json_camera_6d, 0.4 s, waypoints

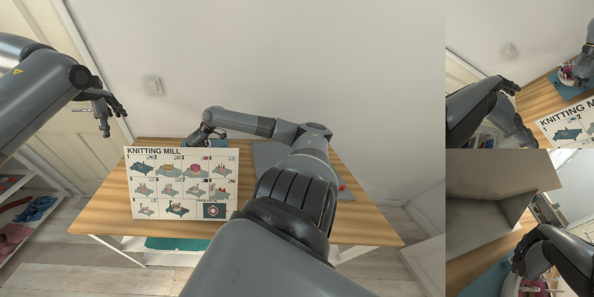R -126 25 721, -6 65 76, -92 26 -30, 17, tips 17 29 123, 25 62 124, 6 63 124, -14 43 56. L -347 -83 473, -1 74 67, 15 66 -74, 96, tips 17 13 122, 29 -106 123, 6 -107 125, -18 -107 121. Base. Head -58 42. Camera 1421, 0 -74 -67
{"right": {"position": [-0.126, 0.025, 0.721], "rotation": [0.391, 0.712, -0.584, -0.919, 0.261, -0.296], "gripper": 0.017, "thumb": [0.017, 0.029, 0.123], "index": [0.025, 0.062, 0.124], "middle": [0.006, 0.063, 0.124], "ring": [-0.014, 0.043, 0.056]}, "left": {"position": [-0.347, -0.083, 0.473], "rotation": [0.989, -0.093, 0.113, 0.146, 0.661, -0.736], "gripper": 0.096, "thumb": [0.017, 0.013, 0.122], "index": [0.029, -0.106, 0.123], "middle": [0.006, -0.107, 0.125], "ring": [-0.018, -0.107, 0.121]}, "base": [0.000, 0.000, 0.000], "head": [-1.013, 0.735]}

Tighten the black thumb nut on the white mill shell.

{"right": {"position": [-0.127, 0.024, 0.722], "rotation": [0.225, 0.750, -0.622, -0.974, 0.152, -0.170], "gripper": 0.002, "thumb": [0.021, 0.059, 0.111], "index": [0.024, 0.046, 0.118], "middle": [0.006, 0.048, 0.117], "ring": [-0.013, 0.043, 0.056]}, "left": {"position": [-0.347, -0.083, 0.473], "rotation": [0.989, -0.093, 0.113, 0.147, 0.661, -0.736], "gripper": 0.096, "thumb": [0.017, 0.013, 0.122], "index": [0.029, -0.106, 0.123], "middle": [0.006, -0.107, 0.125], "ring": [-0.018, -0.107, 0.121]}, "base": [0.000, 0.000, 0.000], "head": [-1.012, 0.734]}
